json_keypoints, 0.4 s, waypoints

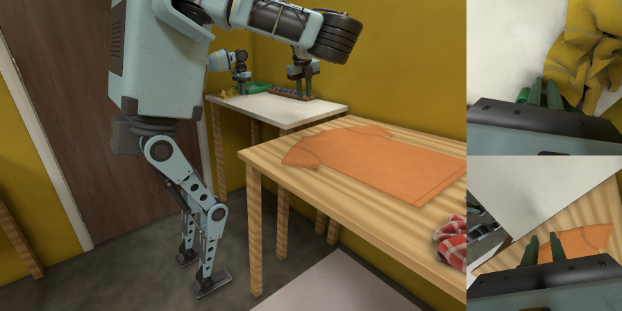R 447 -233 902, 18 1 -98, 92 -35 17, 23. L 534 324 814, 0 0 -100, -23 97 0, 13. Base. Camera -293 -889 1127, 46 77 -44, 84 -54 -6
{"right": {"points": [425.2, -233.8, 1019.7, 426.9, -225.4, 898.1, 466.5, -240.4, 905.2]}, "left": {"points": [534.5, 324.9, 933.6, 530.5, 340.3, 813.6, 537.9, 308.6, 813.7]}, "base": [0.0, 0.0, 0.000]}

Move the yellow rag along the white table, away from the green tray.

{"right": {"points": [425.5, -233.5, 1019.7, 427.2, -225.2, 898.1, 466.7, -240.2, 905.2]}, "left": {"points": [533.5, 328.6, 931.7, 530.5, 339.8, 811.6, 536.0, 316.4, 811.7]}, "base": [-0.1, 0.2, 0.001]}
